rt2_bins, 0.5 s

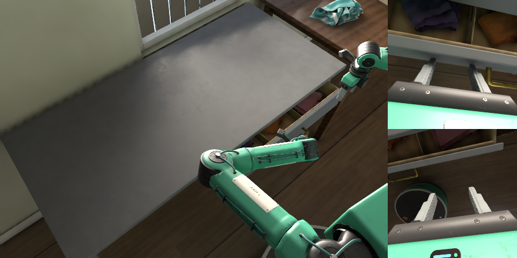R 530 -366 851, 1 0 -100, 14 -99 1, 65. L 513 -28 693, 54 8 -84, 15 -99 1, 65. Base. Camera 97 578 1842, 50 -27 -83, -50 -87 -2

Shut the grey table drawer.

0 128 128 128 128 128 128 105 182 135 127 133 98 128 105 128 128 128
